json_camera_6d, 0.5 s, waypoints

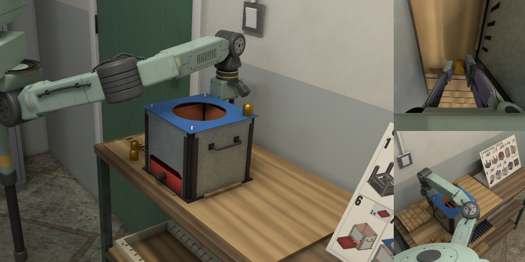R 80 -16 1351, -4 92 39, -76 22 -61, 25. Base. Camera 600, 4 -92 -39
{"arm": {"position": [0.080, -0.016, 1.351], "rotation": [0.648, 0.318, -0.692, -0.760, 0.223, -0.610], "gripper": 0.025}, "base": [0.000, 0.000, 0.000]}

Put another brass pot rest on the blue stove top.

{"arm": {"position": [0.105, -0.092, 1.336], "rotation": [0.958, 0.169, -0.231, -0.276, 0.335, -0.901], "gripper": 0.001}, "base": [0.000, 0.000, 0.000]}
